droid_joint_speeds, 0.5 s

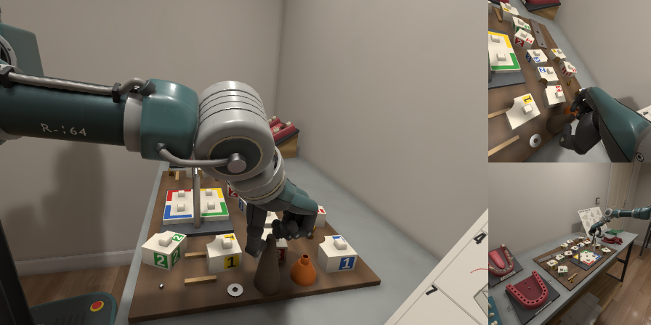R joints 77 80 -84 72 115 -54 -45, 536 -507 905, 0 0 -100, 90 45 0, 14, tips 17 26 107, 17 67 108, 6 44 74, -10 40 66, -22 39 60. Torso joints 658. Camera 378 -785 1151, 34 88 -34, 94 -35 5

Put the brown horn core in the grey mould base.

[-0.01, 0.00, 0.00, -0.01, 0.01, 0.01, -0.01, 0.93, 0.000, 0.011, 0.000, 0.000, -0.010, 0.000, 0.000, 0.000, 0.000, 0.000, 0.000, 0.000, 0.000, 0.000, 0.000, 0.000]
